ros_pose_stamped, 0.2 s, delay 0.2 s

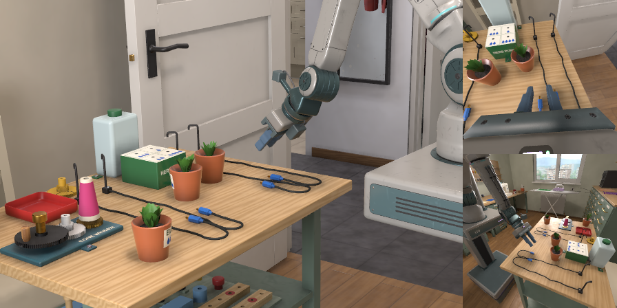R 563 22 107, 70 -3 -71, -2 -100 3, 26. Base. Camera -556 1350 589, 65 -70 -28, -74 -67 -3
pose: {position: {x: 0.5631, y: 0.0221, z: 0.1075}, orientation: {x: 0.924, y: -0.002, z: 0.381, w: 0.015}}
gripper: {position: 0.0262}
base: {forward: 0.0000, left: 0.0000, turn_left: 0.000}

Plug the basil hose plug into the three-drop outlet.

pose: {position: {x: 0.5449, y: 0.0289, z: 0.0670}, orientation: {x: 0.908, y: -0.017, z: 0.418, w: 0.007}}
base: {forward: 0.0001, left: 0.0000, turn_left: 0.000}
